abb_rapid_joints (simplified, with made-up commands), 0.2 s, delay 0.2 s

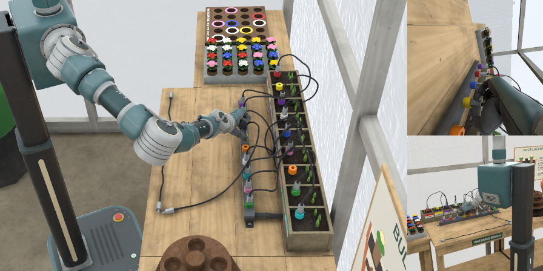R joints 52 64 -87 98 18 -11 3, 572 -233 51, 62 -18 -76, 37 93 8, 3, tips 15 33 107, 18 58 109, 7 45 62, -10 44 55, -22 42 51. Torso joints 763. Base. Camera -40 -1353 1192, 28 69 -67, 92 -40 -3
MoveAbsJ [51.9,63.6,-86.8,98.0,18.0,-10.6,3.1], v10, fine, tool0;
g_MoveTo 3.1;
Set_thumb [15.3,33.5,106.9];
Set_index [18.1,58.3,108.9];
Set_middle [6.6,44.8,62.4];
Set_ring [-10.1,43.5,55.4];
Set_little [-21.9,41.9,50.7];
Set_torso [763.0];
Set_base [0.0,0.0,0.0];

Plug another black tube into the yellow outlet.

MoveAbsJ [52.0,63.9,-86.7,98.5,18.1,-10.7,3.2], v20, fine, tool0;
g_MoveTo 0.0;
Set_thumb [17.6,40.4,103.0];
Set_index [19.1,53.2,103.9];
Set_middle [6.6,43.8,67.4];
Set_ring [-10.1,41.5,58.4];
Set_little [-21.9,41.9,53.7];
